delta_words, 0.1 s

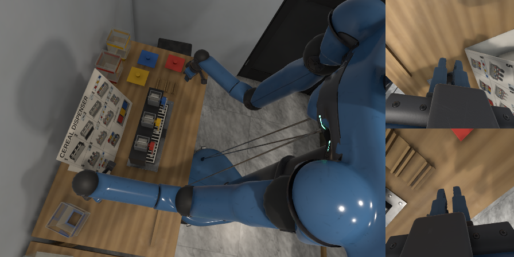R 172 1089 725, -12 98 13, 72 0 69, 14. L -186 959 94, 0 100 0, -71 0 71, 14. Base. Camera 1179, 17 92 36, 98 -18 0

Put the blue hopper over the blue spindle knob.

R right 0 L left 36 up 2 near 53 tipnear 1 ccw 9 B500500500
